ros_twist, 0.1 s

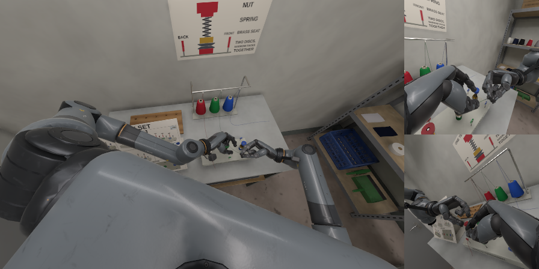R 373 -71 155, -63 72 -28, 73 68 8, 0, tips 16 41 123, 24 50 124, 6 44 69, -13 41 61. L 377 -12 169, 10 -71 -70, -99 1 -15, 8, tips 17 -29 124, 25 -64 125, 6 -44 75, -13 -40 67. Base. Head 22 62. Camera 109 25 741, 44 17 -88, 37 -93 0

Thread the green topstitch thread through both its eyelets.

right_twist: {linear: {x: 0.000, y: 0.000, z: 0.000}, angular: {x: 0.00, y: 0.00, z: 0.00}}
right_gripper: {position: 0.000}
right_thumb: {thumb_x: 0.000, thumb_y: 0.000, thumb_z: 0.000}
right_index: {index_x: 0.000, index_y: 0.000, index_z: 0.000}
right_middle: {middle_x: 0.000, middle_y: 0.000, middle_z: 0.000}
right_ring: {ring_x: 0.000, ring_y: 0.000, ring_z: 0.000}
left_twist: {linear: {x: -0.010, y: 0.001, z: -0.010}, angular: {x: -0.01, y: -0.03, z: 0.00}}
left_gripper: {position: 0.008}
left_thumb: {thumb_x: 0.000, thumb_y: 0.000, thumb_z: 0.000}
left_index: {index_x: 0.000, index_y: 0.000, index_z: 0.000}
left_middle: {middle_x: 0.000, middle_y: 0.000, middle_z: 0.000}
left_ring: {ring_x: 0.000, ring_y: 0.000, ring_z: 0.000}
cmd_vel: {linear: {x: 0.000, y: 0.000}, angular: {z: 0.00}}
head: {pan: 0.00, tilt: 0.00}
